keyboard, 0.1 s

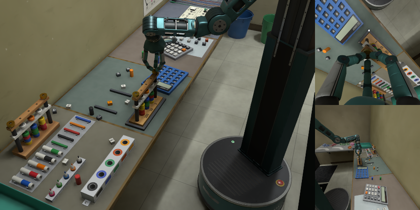R -10 813 1264, 0 100 -1, -22 -1 -98, 12, tips 0 -13 152, 13 8 153, -13 7 153. Base. Camera 1008, 0 63 77, 100 0 0

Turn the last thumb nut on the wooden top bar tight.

> q11 x2
